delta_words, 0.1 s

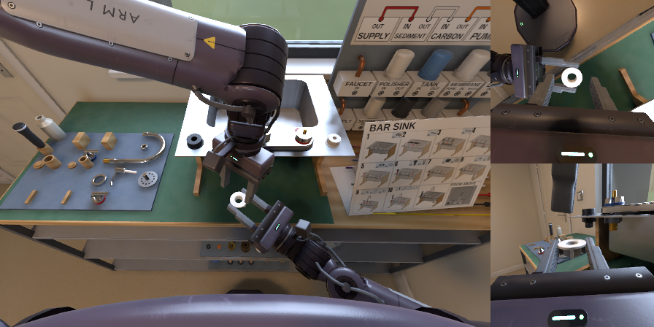R -16 463 233, -79 -18 59, 60 0 80, 41. L -18 400 230, -12 98 -17, -80 1 60, 56. Base. Head 0 53. Camera 646, 0 80 60, 100 0 0

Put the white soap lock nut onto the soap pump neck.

R right 5 down 1 away 2 cw 1 close 10 L right 2 up 1 away 1 ccw 2 tipleft 1 close 8 B500500500
